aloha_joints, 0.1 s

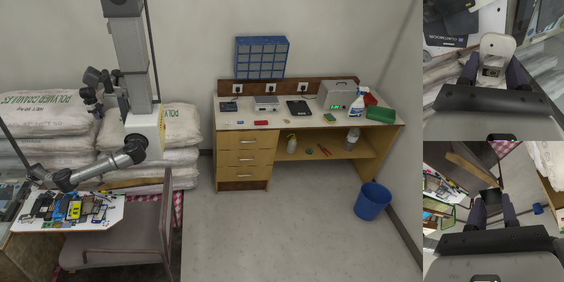R joints 97 59 -80 130 118 -96 106, 342 -219 1047, -23 13 -97, -51 -86 0, 30. L joints 77 19 -97 58 79 -46 -65, 722 113 788, 40 -23 -88, 85 -26 46, 50. Torso joints 264. Base. Camera -300 1356 2156, -5 -75 -66, -100 6 0
[1.340, 0.338, -1.694, 1.009, 1.377, -0.811, -1.140, 0.53, 1.686, 1.025, -1.395, 2.274, 2.056, -1.674, 1.841, 0.32, 0.264, 0.000, 0.000, 0.000]

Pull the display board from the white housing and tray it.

[1.381, 0.321, -1.725, 0.940, 1.448, -1.028, -1.335, 0.42, 1.686, 1.025, -1.395, 2.274, 2.056, -1.674, 1.841, 0.30, 0.264, 0.000, 0.000, 0.000]
